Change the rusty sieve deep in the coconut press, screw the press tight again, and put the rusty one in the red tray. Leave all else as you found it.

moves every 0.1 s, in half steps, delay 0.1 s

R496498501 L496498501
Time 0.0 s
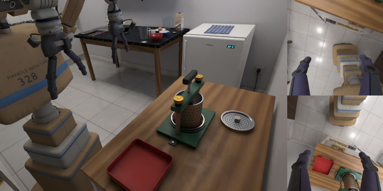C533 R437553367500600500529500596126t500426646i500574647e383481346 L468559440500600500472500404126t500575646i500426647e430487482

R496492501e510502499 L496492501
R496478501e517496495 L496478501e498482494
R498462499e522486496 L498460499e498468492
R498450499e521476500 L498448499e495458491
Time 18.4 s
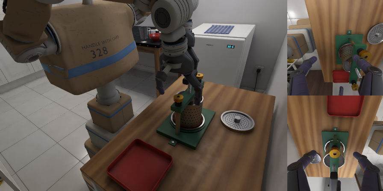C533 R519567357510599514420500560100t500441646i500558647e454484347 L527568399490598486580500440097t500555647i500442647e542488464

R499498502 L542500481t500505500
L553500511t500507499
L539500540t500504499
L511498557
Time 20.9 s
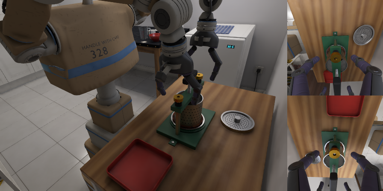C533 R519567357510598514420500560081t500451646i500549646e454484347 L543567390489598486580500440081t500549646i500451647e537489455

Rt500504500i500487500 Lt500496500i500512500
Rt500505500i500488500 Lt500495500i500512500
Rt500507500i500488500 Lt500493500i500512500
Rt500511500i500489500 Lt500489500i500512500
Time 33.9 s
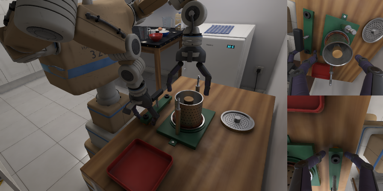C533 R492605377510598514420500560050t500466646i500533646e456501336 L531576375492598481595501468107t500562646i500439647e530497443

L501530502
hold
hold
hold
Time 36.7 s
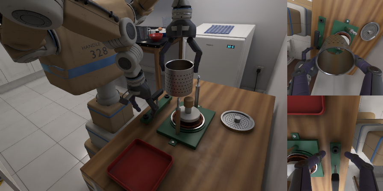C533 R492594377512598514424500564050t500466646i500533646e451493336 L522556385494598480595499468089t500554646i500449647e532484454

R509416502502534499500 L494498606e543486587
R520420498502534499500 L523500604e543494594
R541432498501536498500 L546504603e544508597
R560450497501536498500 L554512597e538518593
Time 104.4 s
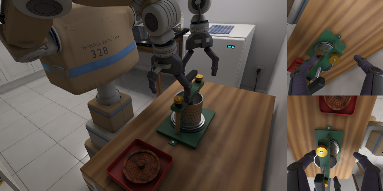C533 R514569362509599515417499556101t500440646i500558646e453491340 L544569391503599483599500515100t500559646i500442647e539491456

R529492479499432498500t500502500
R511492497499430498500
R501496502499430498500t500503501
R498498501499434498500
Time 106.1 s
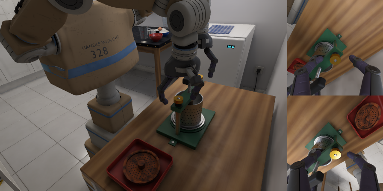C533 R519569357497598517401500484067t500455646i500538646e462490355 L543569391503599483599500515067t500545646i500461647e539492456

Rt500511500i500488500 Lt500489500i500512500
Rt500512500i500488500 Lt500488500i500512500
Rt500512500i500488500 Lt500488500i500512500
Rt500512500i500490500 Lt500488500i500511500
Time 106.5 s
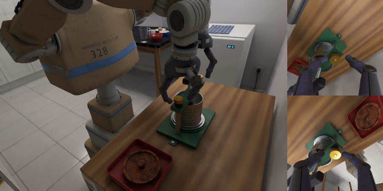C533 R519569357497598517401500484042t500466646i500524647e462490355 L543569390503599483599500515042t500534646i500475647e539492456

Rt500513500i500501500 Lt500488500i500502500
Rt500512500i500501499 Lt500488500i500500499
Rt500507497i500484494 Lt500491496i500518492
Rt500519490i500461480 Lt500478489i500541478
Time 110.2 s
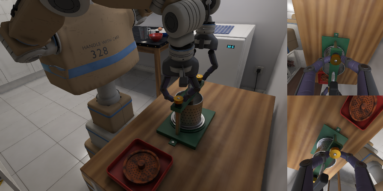C533 R519570358501598518401499513020t500481645i500518646e460491350 L544570391491599486586501449021t500521645i500483646e538490455

L496496499499538498500
L494496500500538500500
L494496500500538500500
L494496500500540500500
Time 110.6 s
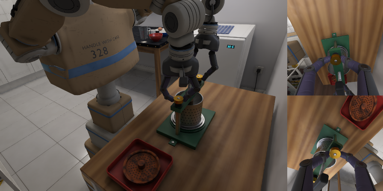C533 R519570358501598518401499513020t500481645i500518646e460491350 L544569391487598488569500428021t500521645i500483646e536490454

L494496500500540500500
L493496498500538500500
L492496500500538500500
L492496500498538501500
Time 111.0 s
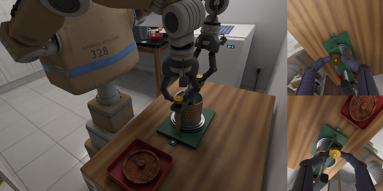C533 R519570358501598518401499513020t500481645i500518646e460491350 L544570391484599493546501411021t500521645i500483646e532489450

L492496500498540501500
L492496500500538500500
L492496500500528500500
L490496501500520500500
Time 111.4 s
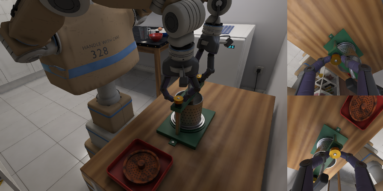C533 R519570358501598518401499513020t500481645i500518646e460491350 L544570391483599497521500402021t500521645i500483646e529489447

L490496501500516500500
L490496501500514500500
L490496501501514502500
L490496503501514502500
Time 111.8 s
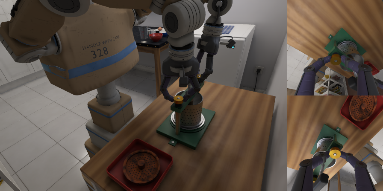C533 R519570358501598518401499513020t500481644i500518646e460491350 L545570390483599499509500400021t500521645i500483646e528489446

hold
hold
R494498502500500500500 L496498501500500500500
hold
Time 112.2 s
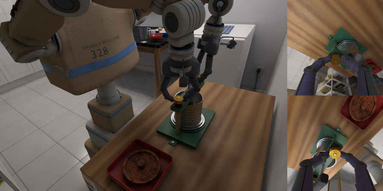C533 R519570358501598518401499513020t500481644i500518646e460491350 L545570390483599500504500400021t500521645i500483646e527489445

L495496504
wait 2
R496496501t500527486i500457473 Lt500471485i500542474
Rt500510497i500483494 L494494502t500490496i500516494
Rt500499500i500501500 Lt500501500i500499500
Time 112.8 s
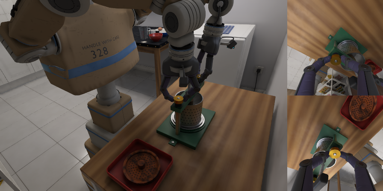C533 R519570358501598518401499513021t500480645i500517646e460491350 L545570390483599500504501400022t500521645i500483646e527490445

R496494501t500497500i500503500 Lt500503500i500497500
R496492501t500496500i500504500 L497486503t500504500i500496500
R496486501t500483500i500519499 L497472503t500518500i500481499
R496474501t500470500i500530499 L497450505t500529500i500468499
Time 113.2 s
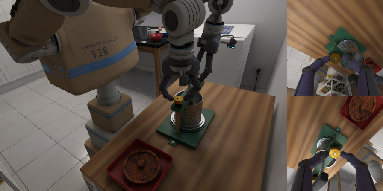C533 R519568358501598518401499513029t500476645i500521647e460491351 L544568390483599500504500400031t500526645i500479647e527489445

R497464503t500478501i500525500 L498436509500498500500t500520501i500475500
R494452502t500489500i500514500 L496440516500490500500i500486500
R487442500500502500500 L495452525500480500500
R477446499500508500500 L495466533500472500500
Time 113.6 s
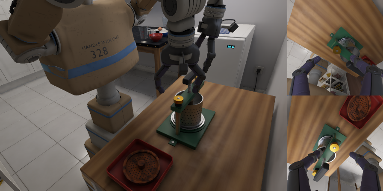C533 R519560358501598518401499513080t500451646i500548647e459487353 L544556392483599499509500400080t500549646i500452647e524483447

R468456497500516500500 L494476537500466500500
R459472496500522500500 L493484540501464502500
R452480492500524500500 L494488542500466500500
R447486491500524500500 L492492544500466500500
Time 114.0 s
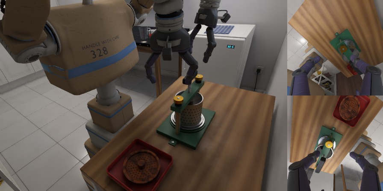C533 R512552356504598517403500526080t500451646i500548647e453481350 L543551400484598494534500406080t500549646i500452647e528477457

R447490491500524500500e450488459 L490492545500464500500
R448490493500526500500e450488465 L493492546500464500500
R446490493501526502500 L493492546500464500500
R448492493499524502500 L492492544502466501500
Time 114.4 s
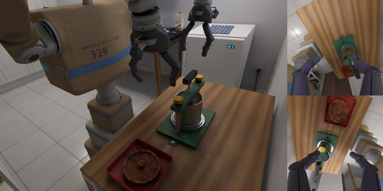C533 R501550354508598516410500544080t500451646i500548647e440478339 L542550409486598489557499418080t500549646i500452647e535475471

R450492492498524501500e453490476 L494494543502464501500
R456492492500520500500e457490484 L493494540500466500500
R463494494501516502500 L493492540500468500500
R479496498501508502500 L495494525501482502500
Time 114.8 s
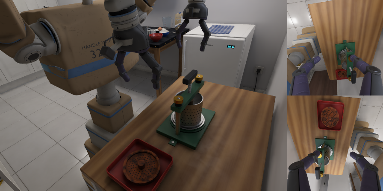C533 R491549352510598514418500558080t500451646i500548647e429476333 L541549418489598486577499436080t500549646i500452647e539476482

hold
hold
hold
R497498503
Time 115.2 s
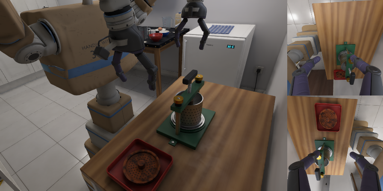C533 R490549351510599514420500560080t500451646i500548647e427477332 L541549419489598486580500440080t500549646i500452647e540476485

hold
hold
hold
hold
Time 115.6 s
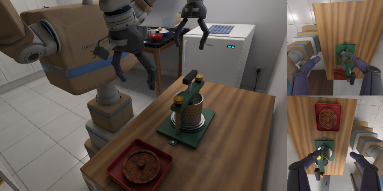C533 R490549351510599514420500560080t500451646i500548647e427477332 L541549419489598486580500440080t500549646i500452647e540476485

hold
hold
hold
hold
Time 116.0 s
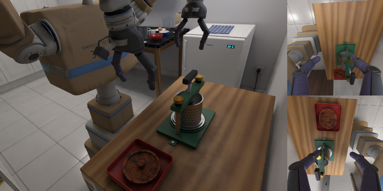C533 R490549351510599514420499560080t500451646i500548647e427477332 L541549419489598486580500440080t500549646i500452647e540476485

hold
hold
hold
hold
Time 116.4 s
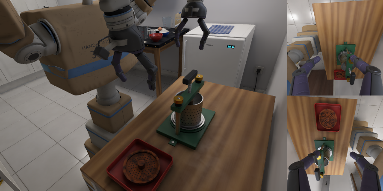C533 R490549351510599514420499560080t500451646i500548647e427477332 L541549419489598486580500440080t500549646i500452647e540476485

done
